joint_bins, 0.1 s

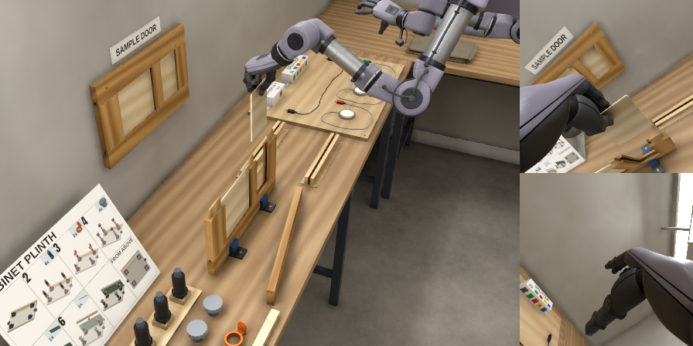R joints -33 5 134 122 31 -150, 391 -295 1224, 58 -59 -57, 76 12 64, 96, tips 15 -12 123, 26 105 124, 5 106 125, -16 106 122, -40 102 103. L joints 10 26 109 23 -75 7, 540 388 1244, 9 1 -100, -100 3 -9, 0, tips 14 -40 123, 21 -54 125, 5 -53 125, -12 -42 56, -28 -39 51. Torso joints 783. Base. Camera -10 1694 2010, 31 -74 -60, -92 -39 1

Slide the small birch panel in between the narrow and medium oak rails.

128 129 128 128 128 128 255 128 128 128 128 128 128 128 128 128 128 128 128 128 128 128 123 139 130 137 135 132 0 128 128 128 128 128 128 128 128 128 128 128 128 128 128 128 128 128 128 128
